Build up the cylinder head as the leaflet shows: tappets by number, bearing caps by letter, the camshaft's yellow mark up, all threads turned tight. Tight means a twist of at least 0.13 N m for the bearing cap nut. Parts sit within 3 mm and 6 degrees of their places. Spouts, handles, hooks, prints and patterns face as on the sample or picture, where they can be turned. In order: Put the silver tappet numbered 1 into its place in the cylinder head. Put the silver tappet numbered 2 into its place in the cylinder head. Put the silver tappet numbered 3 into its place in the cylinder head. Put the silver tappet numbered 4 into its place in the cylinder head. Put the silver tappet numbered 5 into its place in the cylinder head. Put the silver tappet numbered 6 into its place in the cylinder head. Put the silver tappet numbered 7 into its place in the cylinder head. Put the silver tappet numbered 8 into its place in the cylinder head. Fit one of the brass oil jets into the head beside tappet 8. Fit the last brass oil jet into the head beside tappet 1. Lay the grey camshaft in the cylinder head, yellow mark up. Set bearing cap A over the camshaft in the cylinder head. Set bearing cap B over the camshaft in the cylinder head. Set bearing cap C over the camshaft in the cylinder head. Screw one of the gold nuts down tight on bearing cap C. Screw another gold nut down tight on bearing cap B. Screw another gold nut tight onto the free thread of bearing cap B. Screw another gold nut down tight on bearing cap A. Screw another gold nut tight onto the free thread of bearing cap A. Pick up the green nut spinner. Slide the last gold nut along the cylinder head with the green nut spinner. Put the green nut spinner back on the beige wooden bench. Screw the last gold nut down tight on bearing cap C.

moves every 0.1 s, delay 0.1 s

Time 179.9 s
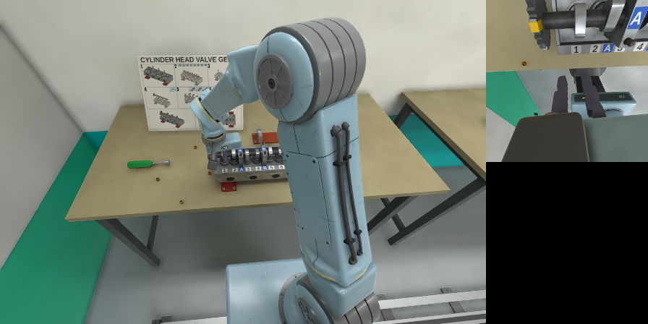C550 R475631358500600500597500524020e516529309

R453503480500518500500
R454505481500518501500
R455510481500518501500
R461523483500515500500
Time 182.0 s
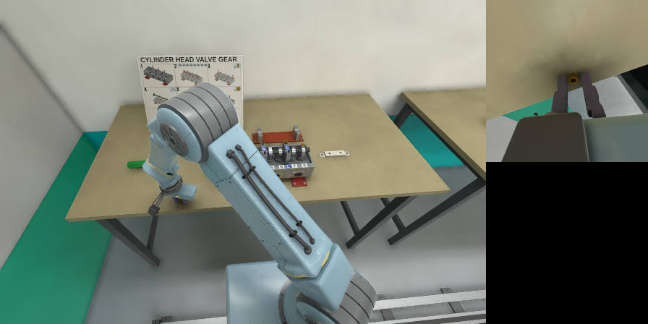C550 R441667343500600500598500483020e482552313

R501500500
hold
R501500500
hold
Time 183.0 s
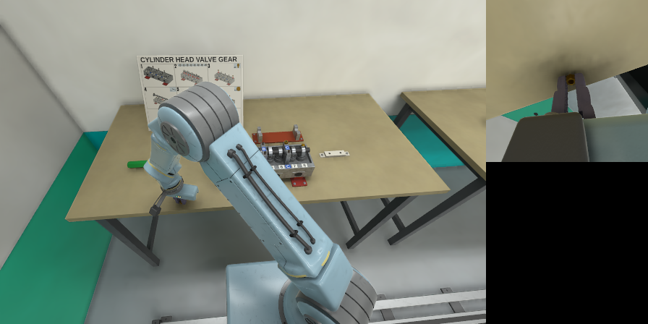C550 R442666342500600500599500483012e483551313

R531477513
R539476516
R542476516
R542477516
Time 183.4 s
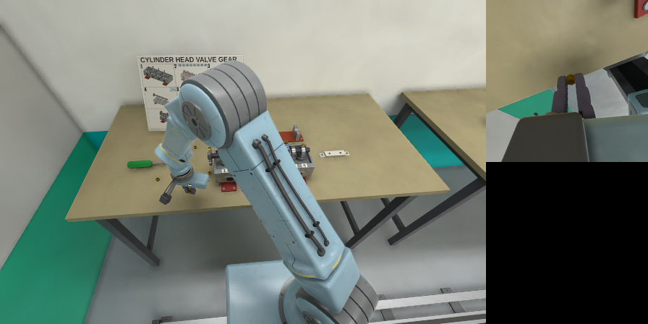C550 R454655348500600500599500483012e494542312

R543477517
R543476517
R543476517
R542477517
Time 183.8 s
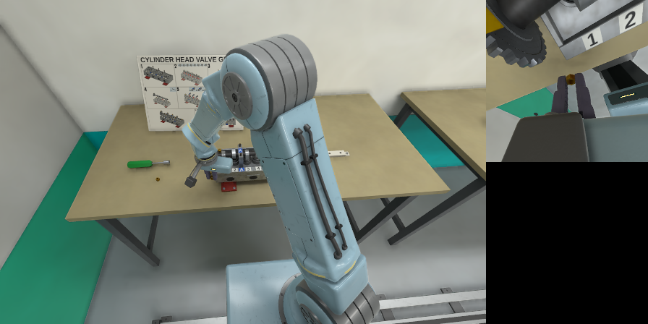C550 R473645355500600500599500483012e509534312

R542477518
R542476517
R542476517
R543477517
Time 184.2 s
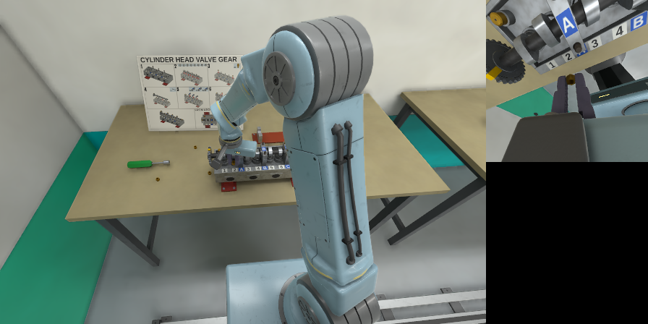C550 R492634363500600500599500483012e521529310

R543478518
R541485517
R536496515
R523511509
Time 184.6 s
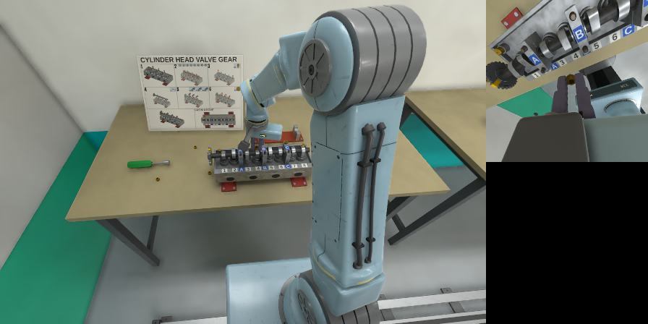C550 R510625371500600500599500483012e530526308

R509520503
R500515501500500500500
R500506500
hold
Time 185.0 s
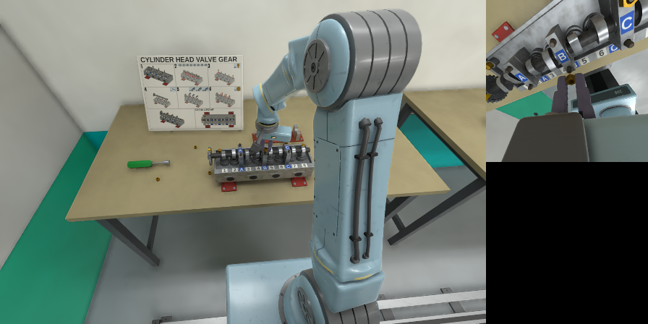C550 R516631374500600500599500483012e532528312

hold
hold
R499501501
R499503502
R500505502
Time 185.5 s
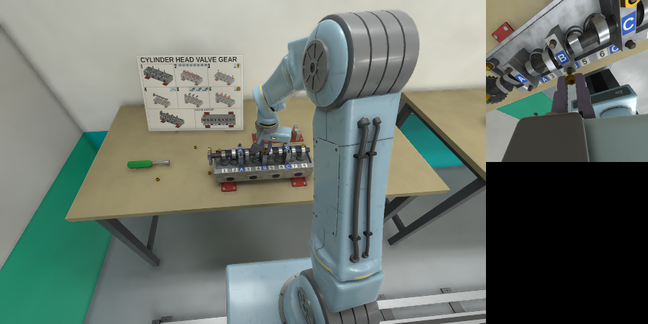C550 R516631374500600500599500483012e532528313

R500505501
R500506501
R500506500
R500506500
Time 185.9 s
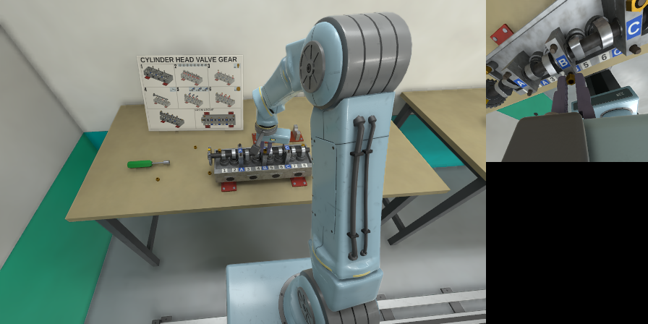C550 R516634374500600500599500483012e532529314

R500505500
R500506500
R500500500
hold
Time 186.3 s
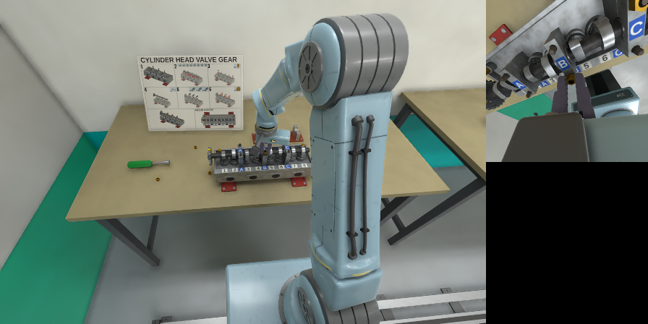C550 R516634374500600500599500483012e531530315

hold
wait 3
R500500500500500500510
R500500500500500500509
hold
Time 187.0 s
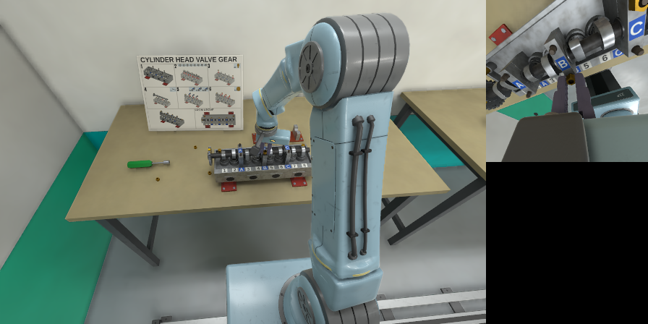C550 R516634374500600500599500483013e531529315

hold
R501500502500499500500
R501500506500495500500
R502501509500492500500
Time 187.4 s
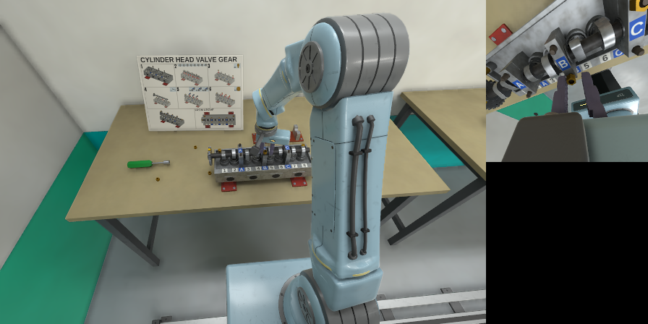C550 R516634375500600500599500484021e531529315

R503501507500492500500
R505501503500492500500
R507500501500491500500
R509500499500491500500
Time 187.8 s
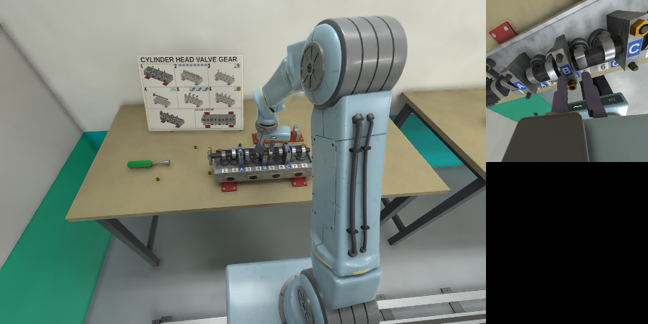C550 R517634377500600500600500496021e533530317

R510501498500491500500
R508501499500491499500
R506500498499491499500
R504500496499492500500
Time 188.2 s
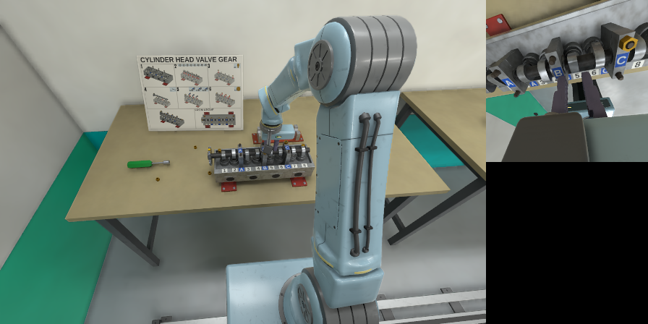C550 R520635378500600501600500509021e535530317

R503500492500492500500
R502500489500491500500
R501500489500491500500
R501500491500491500500
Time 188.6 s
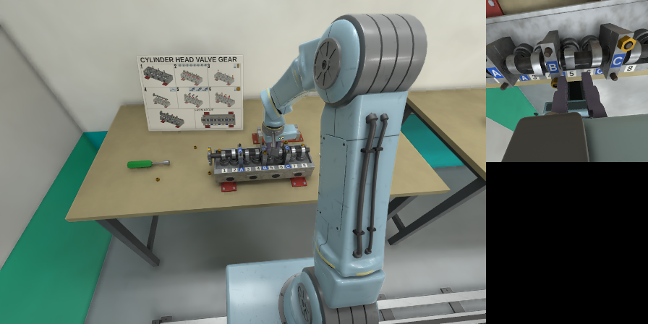C550 R522635375500600500597500522021e537529316

R499500493499491500500
R497500496499492500500
R494500497500492500500
R492500497500491500500
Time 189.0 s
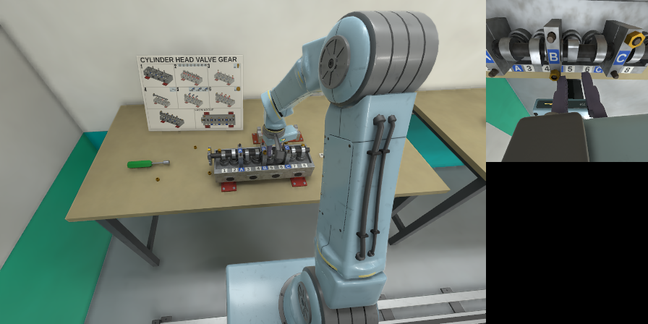C550 R522635372500600500594500535021e538528314

R491500497500491500500
R493501498500491500500
R493501500500491501500
R495500503500492501500
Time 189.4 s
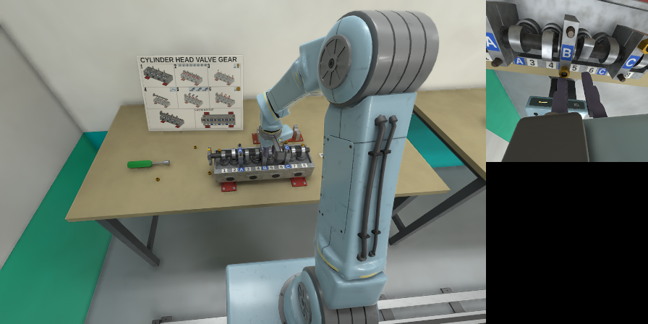C550 R519635371500600500588500547021e537528314

R496500507500492500500
R494500510500491500500
R494500510500491500500
R495500508500492500500
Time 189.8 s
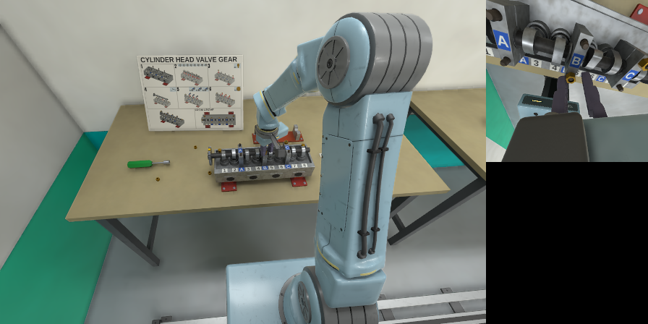C550 R516635373500600500581500559021e537529316

R497500507501492500500
R500500506500491500500
R504500505500491500500
R505500505500493500500
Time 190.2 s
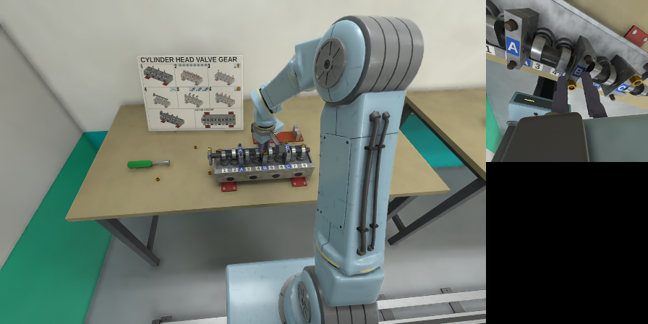C550 R515635376500600500572500569021e538531318

R504500503
hold
hold
hold
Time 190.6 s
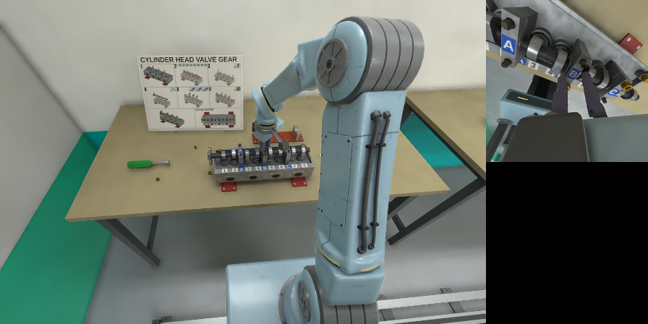C550 R516635377500600500568501574021e539531319

hold
R504500502
R506500504
R507500504
R507500501
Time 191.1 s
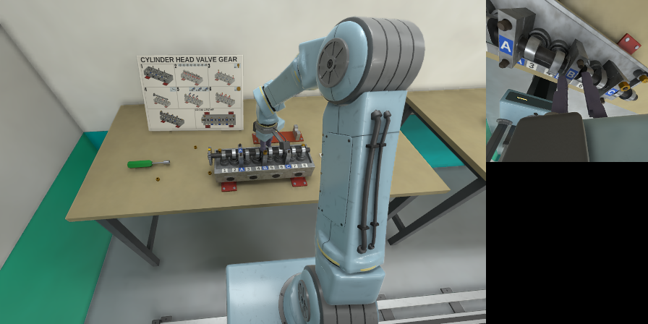C550 R517635378500600500568501573021e539531319

R507500496
R508500492
R508500490500499500500
R507500491
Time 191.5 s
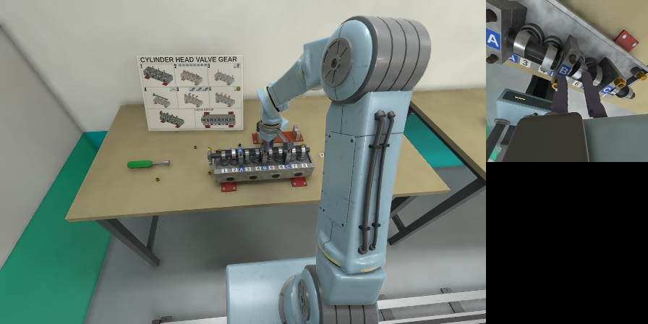C550 R520635378500600500568500573021e541531318

R504500492
R501500493
R497500494
R494500493
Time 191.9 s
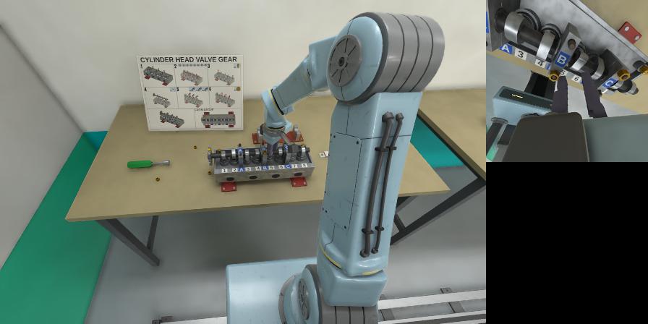C550 R522635374500600500567500574021e542529316

R492500493
R493499494
R493499497
R493500499
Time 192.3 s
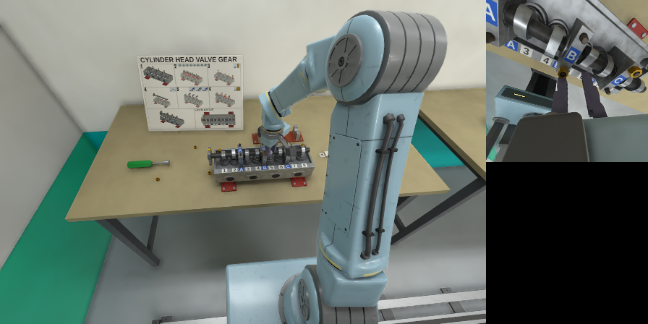C550 R520635372500600500568500574021e540529315

R492500504
R491500508
R491500510
R492500510
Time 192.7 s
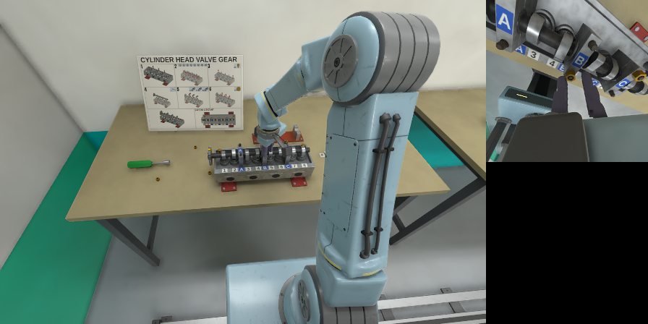C550 R517635372500600499567501574021e539529316

R495500508
R499500507
R503500506
R506500507
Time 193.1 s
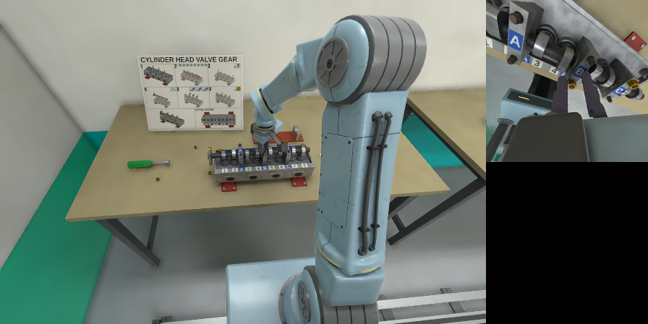C550 R514635376500600500567500574021e538531318

R508500507
R508500506
R507500504
R507500501
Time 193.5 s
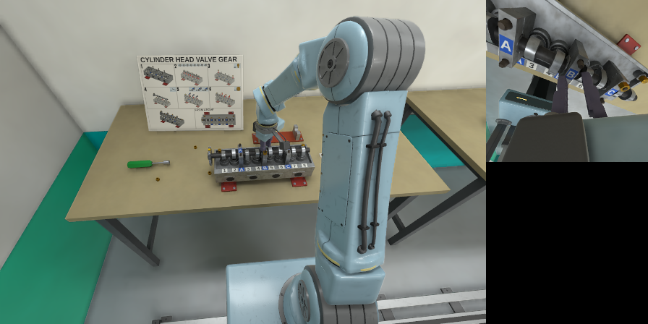C550 R517635378499600500567500574021e539531319

R506500496
R508500492
R509500490
R507500491
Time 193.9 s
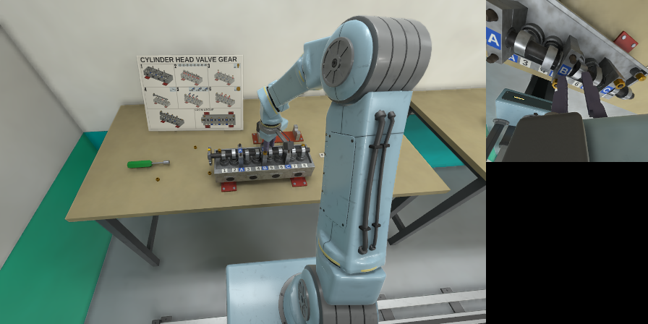C550 R520635378500600500567500574021e541531318

R504500492
R501500493
R497500494
R494500494
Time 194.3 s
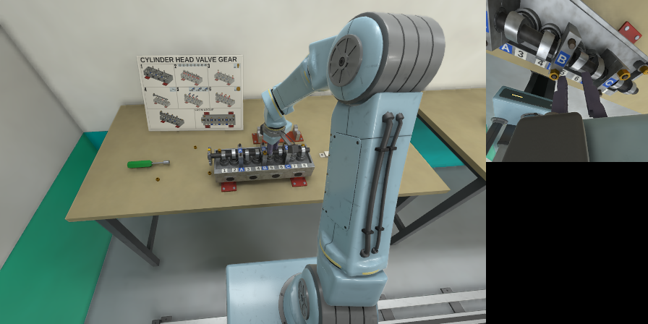C550 R522635374500600500567500574021e542529316

R492500493
R493500494
R492499495
R491500497
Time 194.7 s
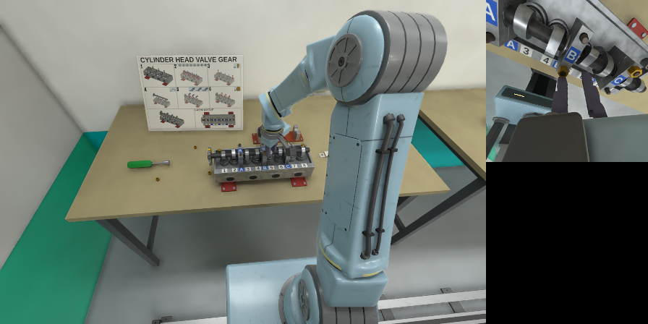C550 R520635372500600500568500574021e540529315

R491501503
R493502508
R496501506
R499500502
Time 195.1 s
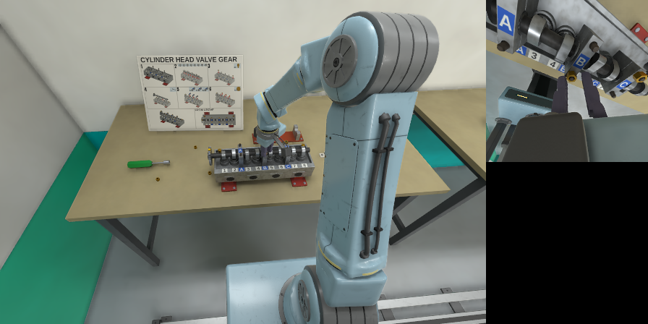C550 R517635372500600500567500574021e539529316

hold
hold
R500500500500500500486
hold
hold
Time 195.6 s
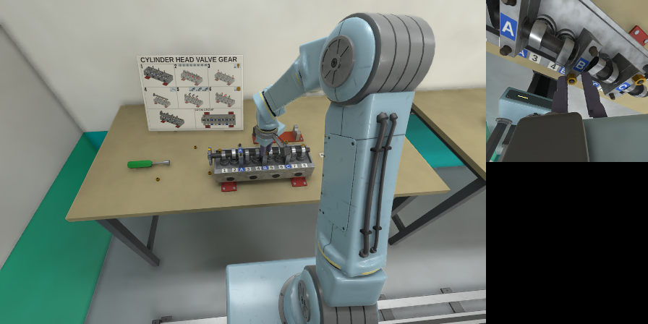C550 R516635373500600500567500574020e539530316

hold
hold
R500500500
R500500500500510500500
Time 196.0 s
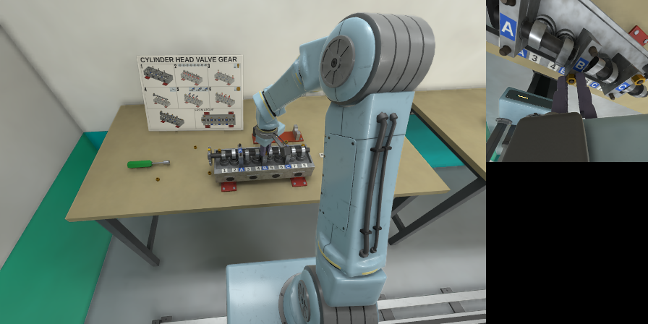C550 R516635373500600500567500574013e539530316

R499500501500526500500
R499500502500537500500
R499500502500540500500
R500500502500540500500
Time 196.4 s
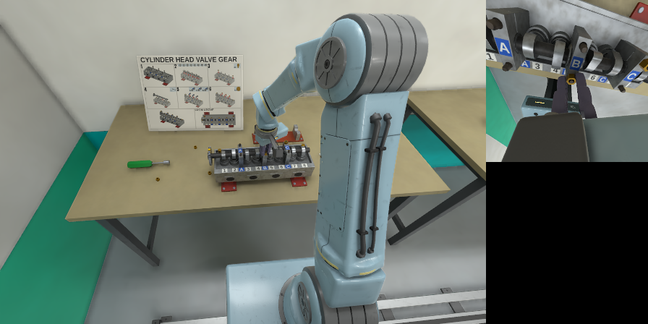C550 R516635373499600500588501547013e536530316

R500500502500541500500
R500500502500540499500
R500500502500540500500
R501500502500540500500
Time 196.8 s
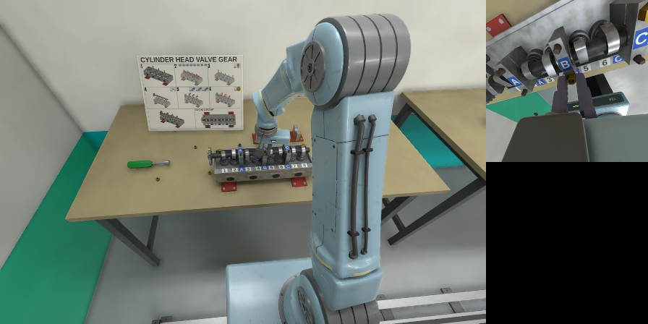C550 R516635374500600500599500487013e531530315

R501500501500541500500
R500500499500492500500
hold
hold
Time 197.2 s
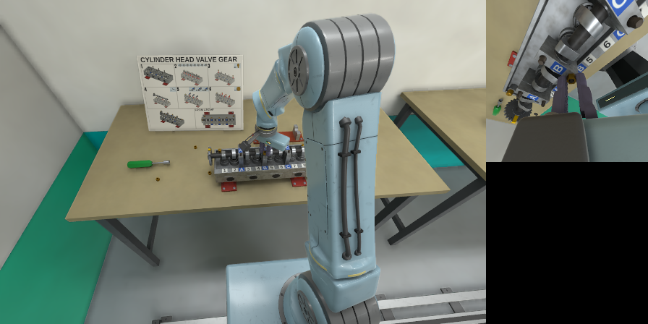C550 R516635375500600500590500456013e529530315

R500500501
hold
R500500501500501500500
R500500501500508500500
R500500501500514499500
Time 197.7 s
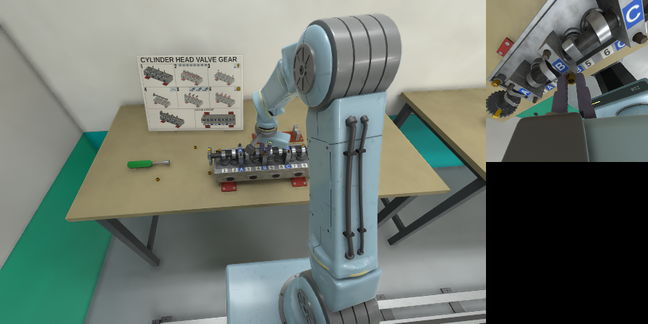C550 R516635374500600500594500465012e530530315

R500500501500511499500
hold
hold
R500500500500501500510
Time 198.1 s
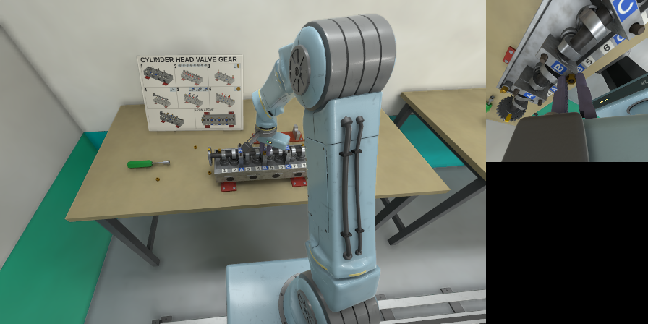C550 R516635375500600500588500453013e528530315

R500500500500501500507
hold
hold
R500498500
R499492501
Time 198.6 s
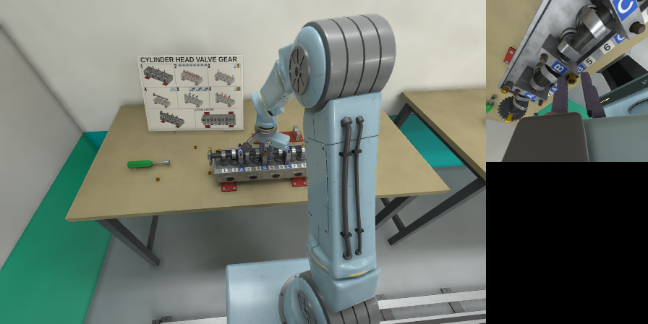C550 R516635375500600500588500453020e528530315

R498483501500499500500
R497470501500498500500
R496462502500496500500
R492471504500490500500
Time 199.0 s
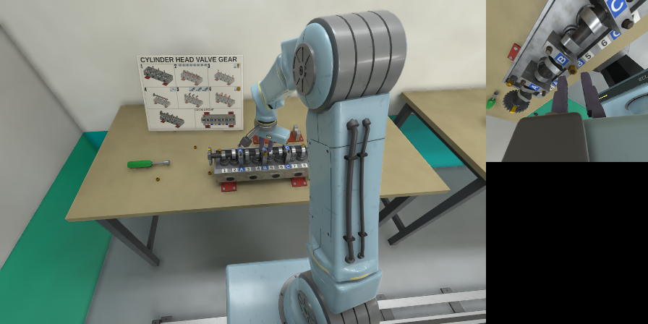C550 R515628375500600500589500454020e529528311

R487486507500484500500
R484497509500482500500
R485502508500482500500
R485506508500481500500
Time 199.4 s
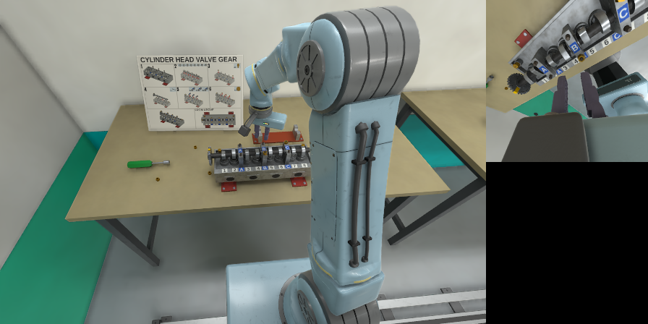C550 R510619378501600500596500473020e529527310

R485508508500481500500
R485509508500482500500
R485509508500482501500
R485509507500482501500
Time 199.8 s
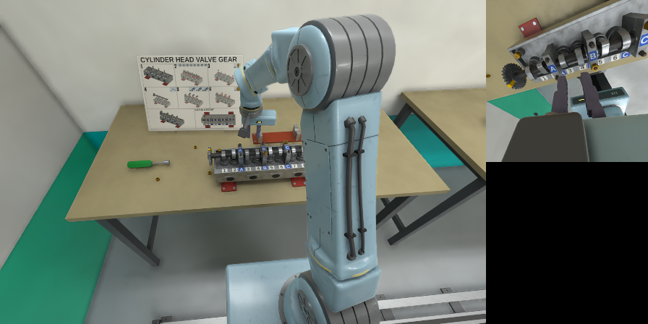C550 R503622381501600500600499501020e527530315

R485509508500482500500
R485510508500482500500
R485510508500482500500
R486509508500482500500
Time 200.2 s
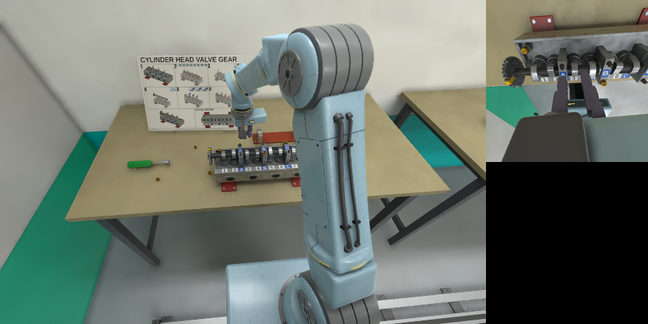C550 R497627385500600500596500529020e526534320

R485509508501482500500
R485510507500482500500
R485509507500482500500
R485509508500483500500
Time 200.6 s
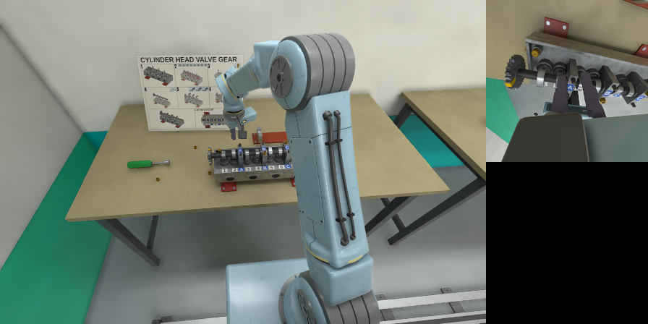C550 R490631388500600500584500555020e523538326

R485509508500482500500
R485510508500482500500
R486510508500482500500
R485509508500482501500
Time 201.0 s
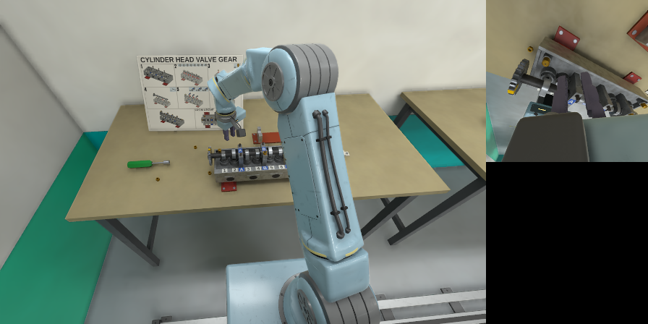C550 R483635391500600500565500576020e521544331

R485509508500482501500
R485509507500482500500
R485509507501482500500
R485510508501482500500
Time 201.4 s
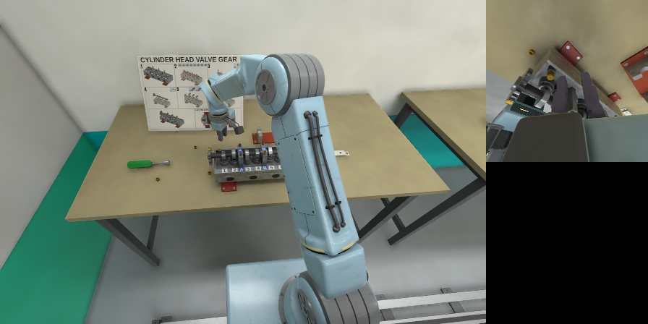C550 R476639395500600500542500591020e519549336

R485510508500482500500
R485509508500482500500
R485509507500482500500
R485510508500482500500
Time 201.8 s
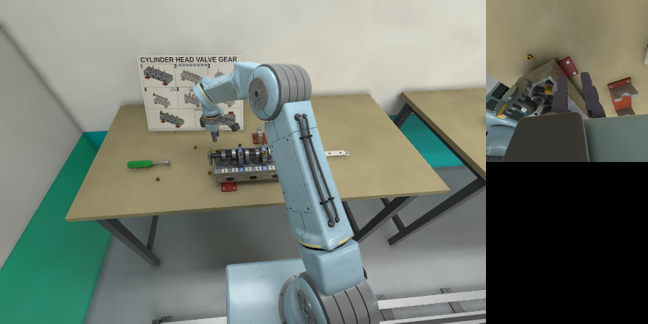C550 R470643398500600500515500599020e516556341

R485510508500482500500
R485509508500482500500
R485509508500482500500
R485510508500482501500
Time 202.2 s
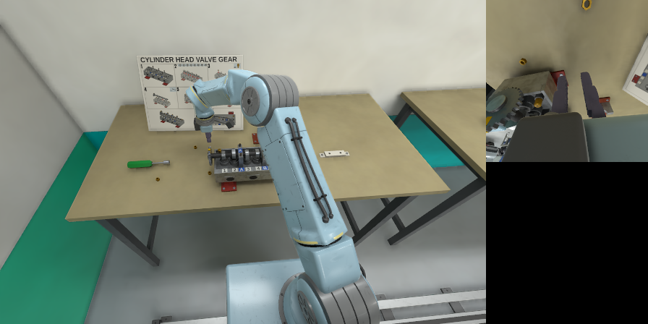C550 R463647401500600500487500599020e512563345

R485510507500482501500
R485509507500482500500
R484509508500482500500
R485509508500482500500
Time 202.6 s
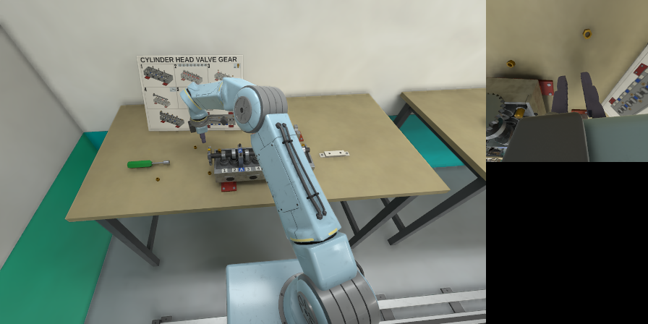C550 R456652405500600500460500592020e508571348

R485510508500482500500
R485509507500483500500
R487510507500484500500
R491512505501488500500
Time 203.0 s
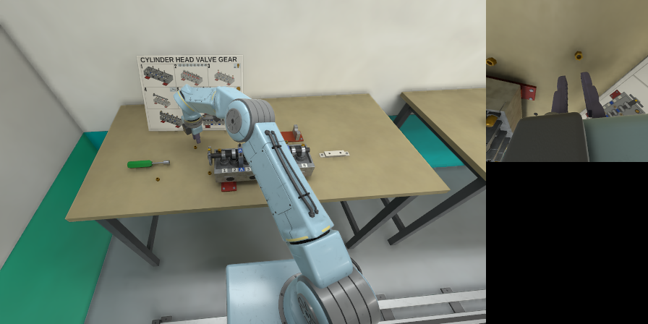C550 R450656408500600499436501577020e502581350

R494513503501493500500
R498508501
R500503500
R500500500
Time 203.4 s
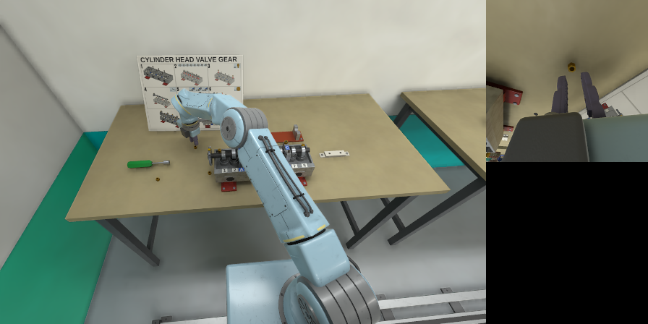C550 R447661409500600500427500569020e500587351

hold
hold
R500501500
R500507500
R500513499
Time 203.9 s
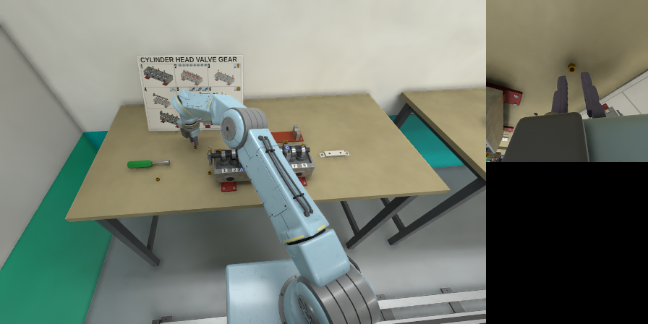C550 R447661410500600500428500569020e500587351

R500514499
R500512500
R500508501
R499504501500500500487
